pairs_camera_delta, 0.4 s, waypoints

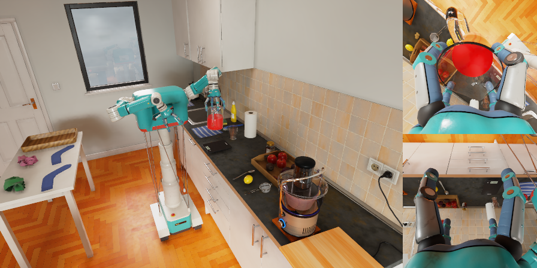R -194 -73 1713, 46 73 51, 33 -67 66, 126, tips 0 -73 123, 72 0 123, 0 72 123, -72 0 123. L 89 -165 1617, 8 98 19, -97 12 -23, 101, tips 0 56 124, 57 0 124, 0 -58 123, -59 0 123. Base. Camera 1046, -6 -90 -43

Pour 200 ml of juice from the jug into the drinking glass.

R: position x=-1 y=-1 z=+1 rotation rx=-0.1 ry=+0.0 rz=+0.0 | L: position x=-1 y=-4 z=-1 rotation rx=-0.5 ry=+0.0 rz=+0.1 grip=-15 thumb thumb_x=+0 thumb_y=-27 thumb_z=-3 index index_x=-49 index_y=-1 index_z=-9 middle middle_x=-3 middle_y=+50 middle_z=-10 ring ring_x=+51 ring_y=-1 ring_z=-10 | base forward=-123 left=+0 turn_left=-0.1
